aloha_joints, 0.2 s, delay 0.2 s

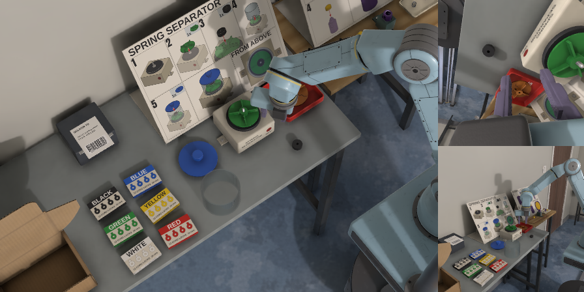R joints -8 25 27 108 -30 58 -102, 469 224 903, 0 1 -100, 77 63 1, 39. Torso joints 411. Camera -222 815 2521, 39 -23 -89, -57 -82 -4
[-0.136, 0.445, 0.477, 1.883, -0.525, 1.012, -1.788, 0.54, 0.411]

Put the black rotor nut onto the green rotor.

[-0.064, 0.437, 0.510, 2.166, -0.533, 0.715, -1.880, 0.54, 0.411]
